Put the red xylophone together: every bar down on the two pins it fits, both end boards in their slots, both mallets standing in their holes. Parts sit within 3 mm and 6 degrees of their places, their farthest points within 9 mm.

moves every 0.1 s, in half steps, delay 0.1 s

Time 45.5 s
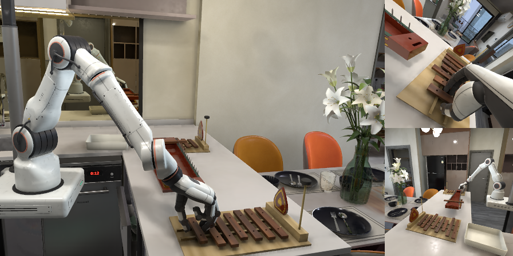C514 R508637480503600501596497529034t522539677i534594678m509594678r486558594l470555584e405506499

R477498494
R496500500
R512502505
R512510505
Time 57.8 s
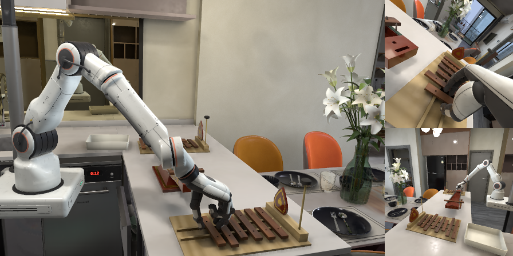C514 R519635482503600501594497533034t521538677i534594678m509594678r486557594l470555584e412510499

R473500491
R471498489
R477498494
R493500505
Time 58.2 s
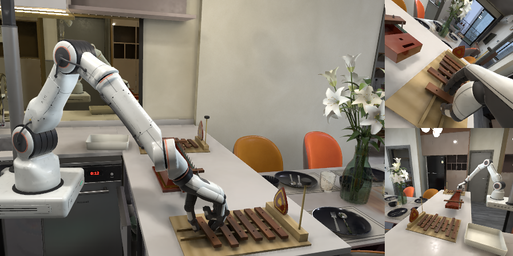C514 R515636480503600501594497533034t521538677i534594678m509595678r486557594l470555584e410509498

R509502515
R511510513
R504514504
R498510498
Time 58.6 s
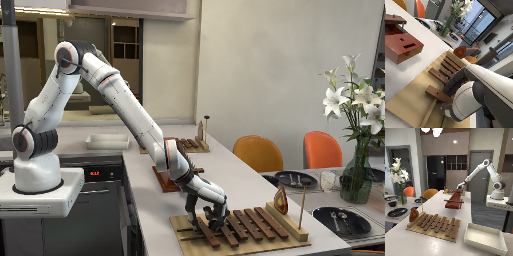C514 R516637482503600501594497533034t521538677i534594678m509595678r486557594l470555584e411509499

hold
hold
hold
R498498502t500506500i500494500m500494500
Rm500489500
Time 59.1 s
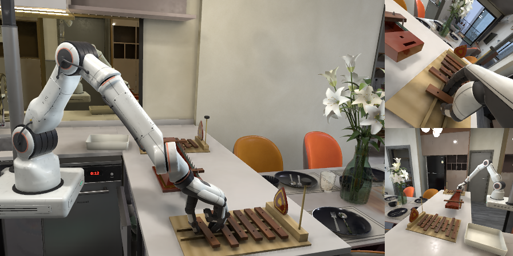C514 R516639482503600501594497533034t521539677i534594678m509594678r486557594l470555584e411510498

Rt500506500i499494500m500495500
Rt500505500i499494500m500495500
Rt501506498i499497499m500498499
Rt501516495i499493497m500492496r500500496l500501497
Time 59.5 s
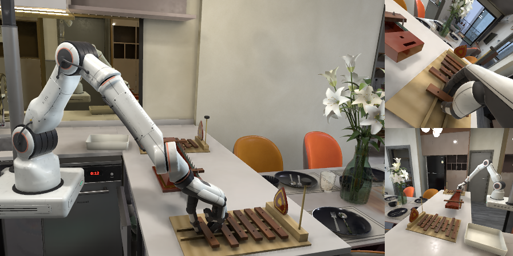C514 R516639482503600501594497533022t521544677i534587679m509587679r486557594l470555584e411510498

Rt503526491i498489496m499488494l501500496
Rt502525492r500500496l501501496
R498486502500496500500t502526491i498488496m499488495r500500496l501501496
R496468502500490500500t502526491i498487496m499487495r500500496
